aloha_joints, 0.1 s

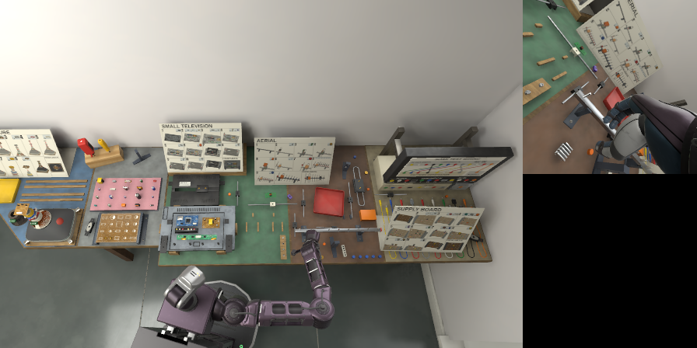R joints 104 81 -125 105 54 -38 27, 475 -402 904, 5 -25 -97, 98 21 -1, 28, tips 12 19 105, 20 60 105, 5 59 105, -8 33 56, -18 33 50. Torso joints 664. Base. Camera 18 -256 2472, 42 10 -90, 26 -96 1
[1.813, 1.417, -2.184, 1.841, 0.950, -0.670, 0.470, 0.34, 0.012, 0.019, 0.105, 0.020, 0.060, 0.105, 0.005, 0.059, 0.105, -0.008, 0.033, 0.056, -0.018, 0.033, 0.050, 0.664, 0.000, 0.000, 0.000]

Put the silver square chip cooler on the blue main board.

[1.812, 1.417, -2.185, 1.837, 0.952, -0.667, 0.467, 0.34, 0.012, 0.019, 0.105, 0.020, 0.059, 0.105, 0.005, 0.059, 0.105, -0.008, 0.033, 0.056, -0.018, 0.033, 0.049, 0.664, 0.005, 0.012, -0.041]
